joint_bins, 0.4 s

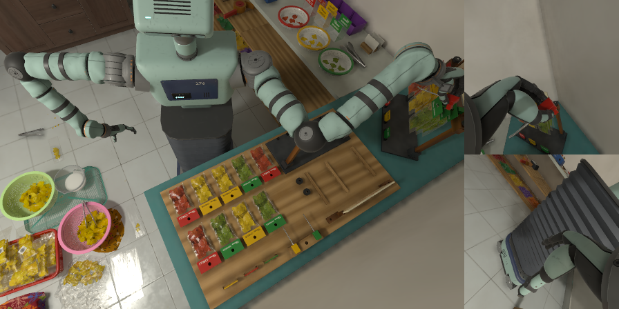R joints -29 95 -35 122 -81 41 40, 63 -379 711, 1 0 -100, -50 87 -1, 81, tips 13 -10 103, 18 89 104, 3 90 105. L joints 95 37 69 99 -43 -83 35, 305 725 1261, 40 52 -76, 46 -83 -32, 18, tips 14 -24 104, 18 -54 105, 4 -54 105. Torso joints 220. Base. Camera 655 73 1749, -40 7 -91, 8 100 4

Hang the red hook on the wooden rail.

128 128 128 128 128 128 128 255 128 128 128 128 128 128 128 128 128 129 118 143 172 121 91 91 11 128 128 128 128 128 128 128 128 128 128 128 128 128
